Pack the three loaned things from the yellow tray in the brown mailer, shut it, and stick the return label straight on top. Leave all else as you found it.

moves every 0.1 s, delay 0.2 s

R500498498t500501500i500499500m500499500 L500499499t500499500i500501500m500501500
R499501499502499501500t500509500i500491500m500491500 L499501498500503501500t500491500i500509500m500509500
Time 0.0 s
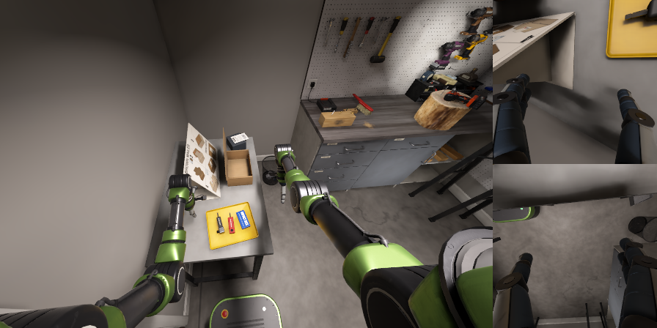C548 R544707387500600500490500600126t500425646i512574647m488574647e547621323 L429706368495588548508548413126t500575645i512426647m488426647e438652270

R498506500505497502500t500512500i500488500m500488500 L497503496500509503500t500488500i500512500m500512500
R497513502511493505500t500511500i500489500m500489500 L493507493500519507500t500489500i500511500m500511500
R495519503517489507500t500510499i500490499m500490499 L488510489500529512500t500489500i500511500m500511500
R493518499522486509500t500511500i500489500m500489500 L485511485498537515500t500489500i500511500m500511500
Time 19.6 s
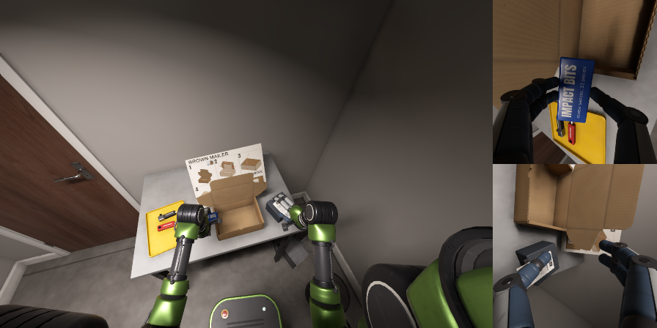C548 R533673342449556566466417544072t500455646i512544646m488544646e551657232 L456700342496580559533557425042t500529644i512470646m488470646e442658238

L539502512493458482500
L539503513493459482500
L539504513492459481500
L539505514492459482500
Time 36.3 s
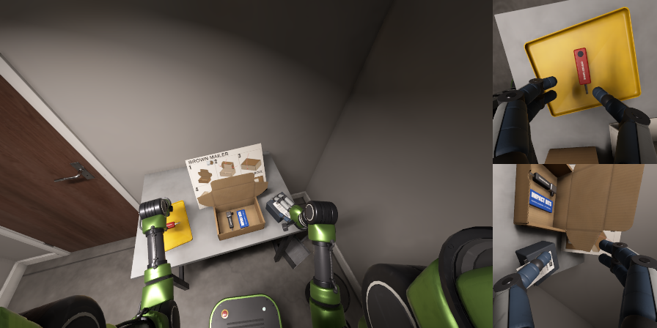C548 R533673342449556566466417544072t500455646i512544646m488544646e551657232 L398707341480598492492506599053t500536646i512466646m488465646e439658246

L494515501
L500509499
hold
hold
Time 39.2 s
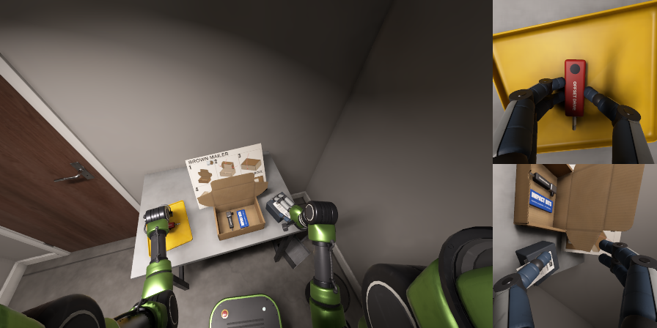C548 R533673342449556566466417544072t500455646i512544646m488544646e551657232 L392726344480598491483505598025t500521644i512478646m488480646e437657251

L501485499t500487496i500512496m500510497
Lt500485495i500513496m500511497
Li500514495m500512496
hold
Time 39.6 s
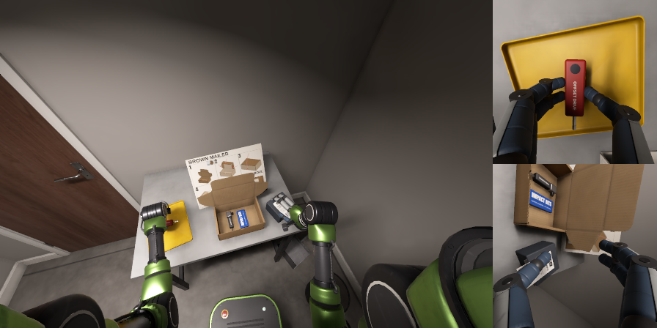C548 R533673342449556566466417544072t500455646i512544646m488544646e551657232 L392719344480598492483505598025t500521645i512478646m488480646e437657251

hold
L509496498500504500500
L520491496501508500500
L539484493501517499500
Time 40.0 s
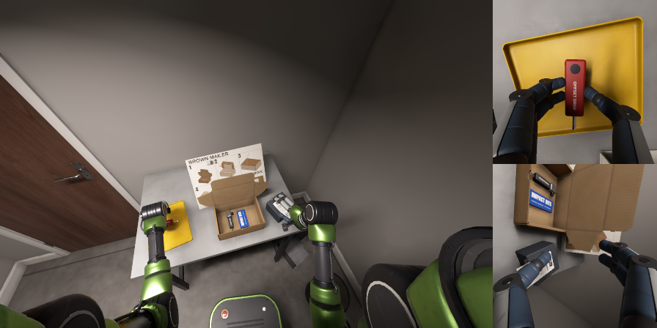C548 R533673342449556566466417544072t500455646i512544646m488544646e551657232 L393719344480598492484505599025t500521645i512479646m488480646e437657250

L556479490502523498500
L568475489502529498500
L574474490502531498500
L576475493501533498500
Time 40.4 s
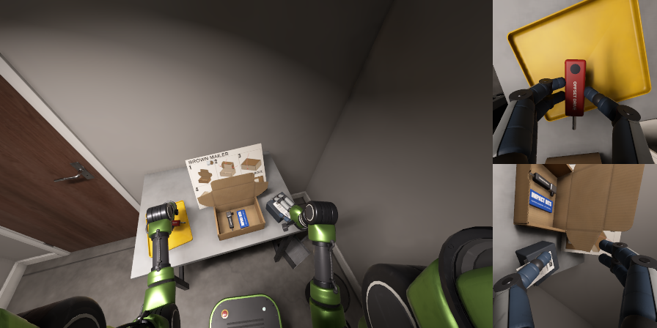C548 R533673342449556566466417544072t500455646i512544646m488544646e551657232 L407713342480598497504504600025t500521645i512479646m488480646e440658244

L577477496501533499500
L577480500501534499500
L578483504501534499500
L579488509501534500500
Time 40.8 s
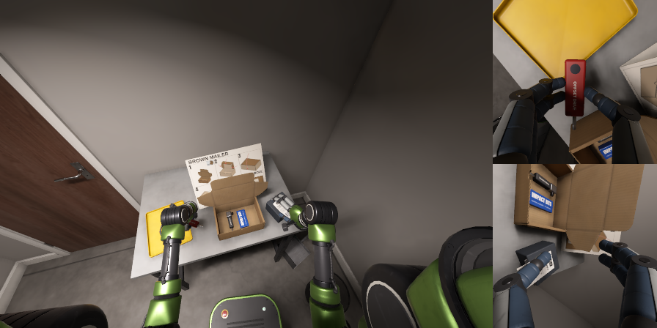C548 R533673342449556566466417544072t500455646i512544646m488544646e551657232 L436704340482598507547502588025t500521645i512479646m488480646e442658235

L579493513501534500500
L579499517500534501500
L577503521500534501500
L574507524499534501500
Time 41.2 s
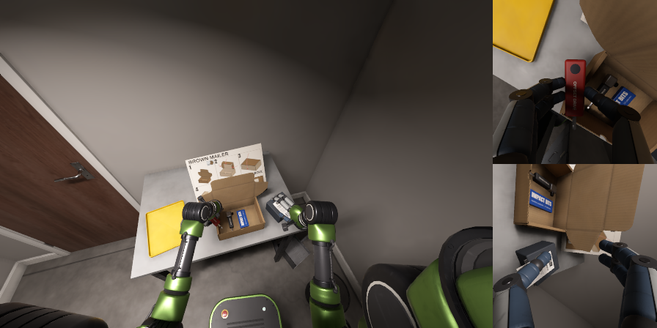C548 R533673342449556566466417544072t500455646i512544646m488544646e551657232 L460701344485598514575502566025t500521645i512479646m488480646e442658238

L568509525499532501500
L555509521499525501500
L539507515500518501500
L521503507500510500500
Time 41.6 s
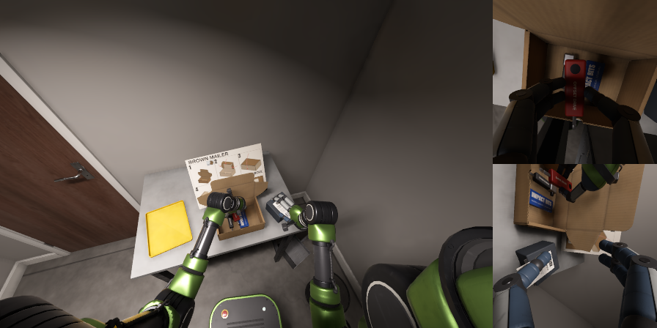C548 R533673342449556566466417544072t500455646i512544646m488544646e550657232 L488705353489598519596505528025t500521645i512479646m488480646e448656256

hold
hold
hold
hold
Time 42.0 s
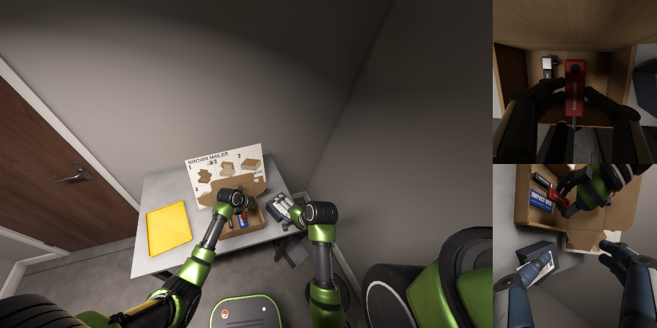C548 R533673342449556566466417544072t500455646i512544646m488544646e550657231 L493706355491598519598506520025t500521645i512479646m488480646e450655260

hold
hold
hold
L499500499
hold
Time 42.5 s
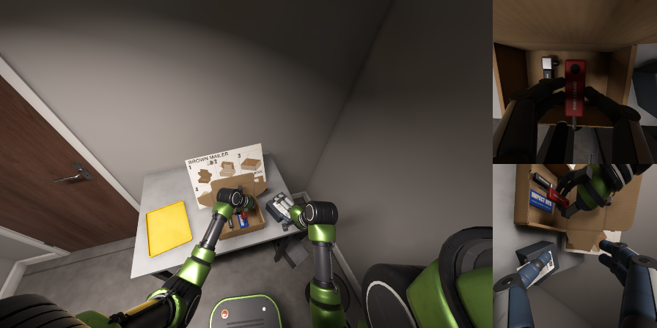C548 R533673342449556566466417544072t500455646i512544646m488544646e550657232 L493706355491598519598505520025t500521645i512479646m488480646e450655260

hold
hold
L500505500
L500512500
L500523500
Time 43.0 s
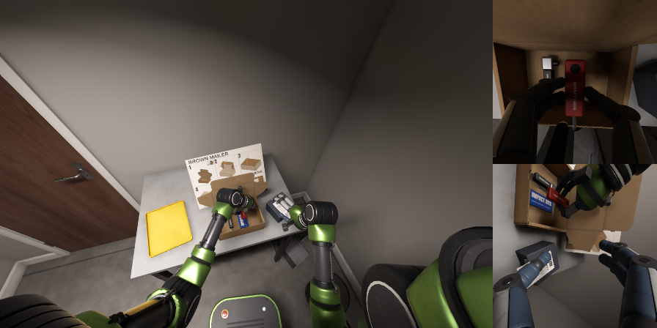C548 R533673342449556566466417544072t500455646i512544646m488544646e550657232 L493706355491598519598505520025t500521645i512479646m488480646e450655260

L500532500
L500536500
L500534500
L500526499
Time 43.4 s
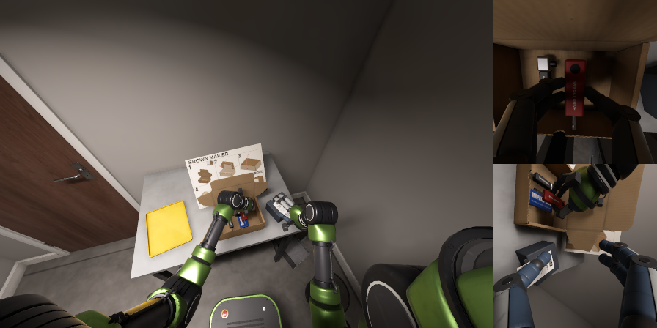C548 R533673342449556566466417544072t500455646i512544646m488544646e550657232 L493713355491598519598505520025t500521645i512479646m488480646e450655260

L500518499t500489497i500510497m500510497
L500510499t500496499i500504499m500503499
L500505499t500501500i500499500m500499500
Lt500502500i500498500m500498500
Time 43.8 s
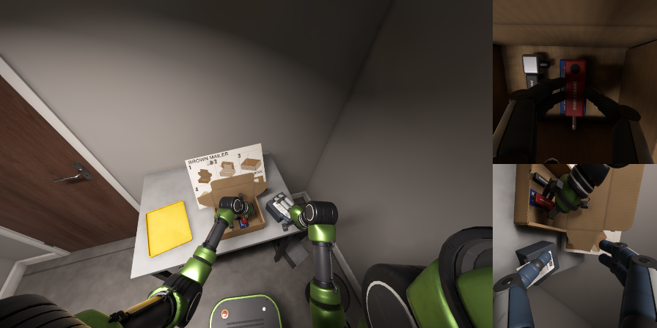C548 R533673342449556566466417544072t500455646i512544646m488544646e550657232 L493724356491598519598505520025t500522645i512479646m488480646e451655262

Lt500503500i500497500m500497500
Lt500504500i500496500m500495500
hold
Lm500495501
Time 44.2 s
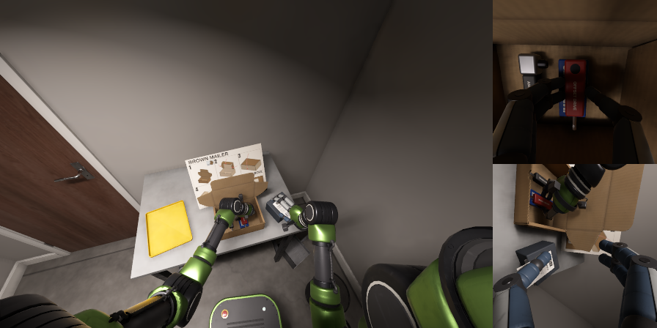C548 R533673342449556566466417544072t500455646i512544646m488544646e550657232 L493725356491598519598505520029t500524645i512476646m488479646e451655262

L499499499m500495501
L499495499
L499489499m500496501
L498477498501502501500
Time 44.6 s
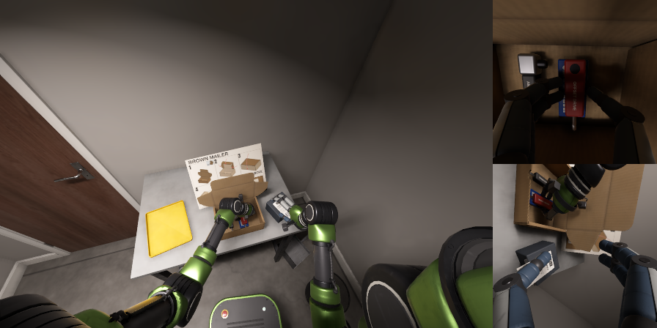C548 R533673342449556566466417544072t500455646i512544646m488544646e550657232 L493725356491598519598505520036t500527645i512473647m488475646e450655262

R498499500 L495467496502505502500t500505500i500496500m500496500
R492496503501502500500 L487463492505513505500t500507500i500494500m500495500
R482492509502504501500 L478466488508522509500
R467485519503508501500 L469472484511531512500
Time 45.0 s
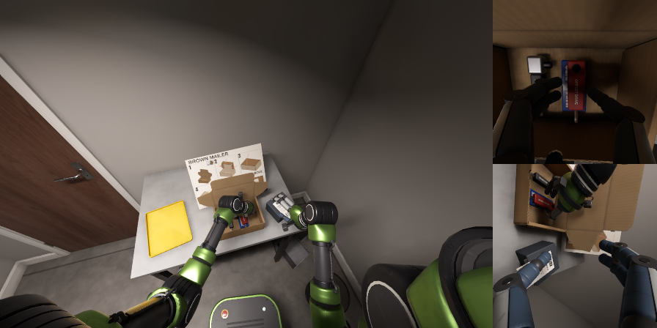C548 R532673342449556566466417544072t500455646i512544646m488544646e551657232 L492717355490597521598506516041t500530645i512471647m488471646e449655259

R452480528504510502500 L464478481513536515500
R441477534505513502500 L462482480513538517500
R435477536506514503500 L462484480513539518500
R433481536505515503500 L463485481514539519500
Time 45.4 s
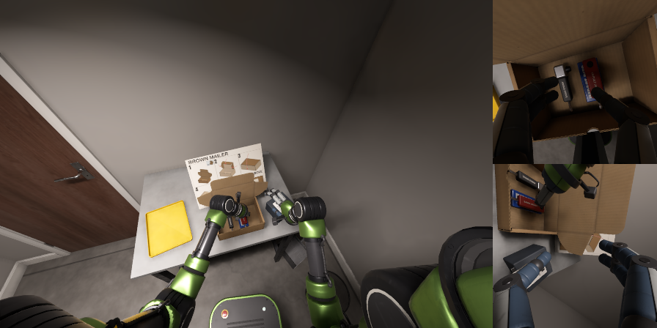C548 R523669348454553571470415544072t500455646i512544646m488544646e552657237 L483708351487592536597518487049t500534645i512467647m488468646e446657252

R433487535504515503500 L463486481514538520500
R438498531503514503500 L465487481514537521500
R446508527503512502500 L467490481514537522500
R462514520502509501500 L470494482515536523500
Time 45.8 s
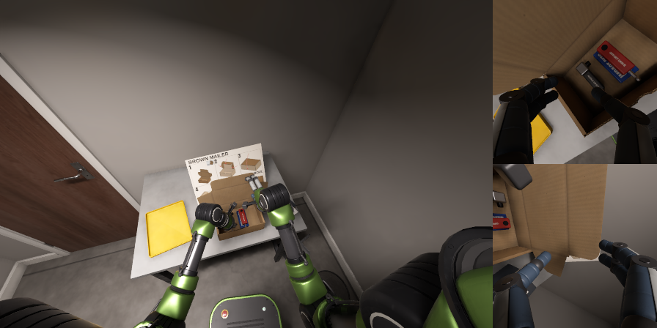C548 R501662361466548581481412544072t500455646i512544646m488544646e549658254 L470702345490582557575544450049t500534645i512467647m488468646e442658238

R477514514501505501500 L474499483516536524500
R491510508 L479506485517534524500
L484513486518533524500
R501502501 L490521487518532524500
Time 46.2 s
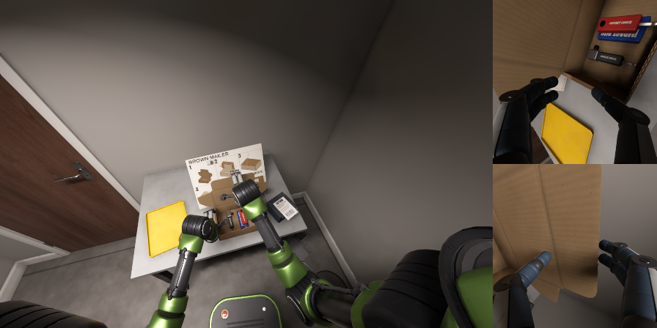C548 R486666370476545586487411543072t500455646i512544646m488544646e542656263 L460700339499568573533569436049t500534645i512467647m488468646e440657225

L494527489518531524500
L498530491516526520500
L500530493513520516500
L501524496509512509500
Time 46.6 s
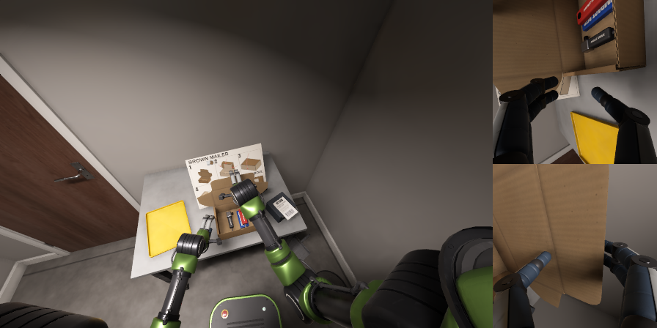C548 R484667371476545586488411543072t500455646i512544646m488544646e541656264 L455706336513552584487585449049t500534645i512467647m488468646e438654212

L501516497
L501508498
L501503498500500501500
L501500499
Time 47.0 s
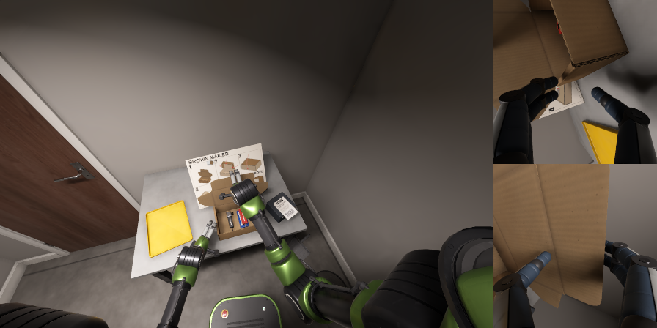C548 R485667372476545586488411543072t500455646i512544646m488544646e541656264 L455715334522544587466587465049t500534645i512467647m488468646e438653209

hold
hold
hold
R501500499501500500500 L501501500
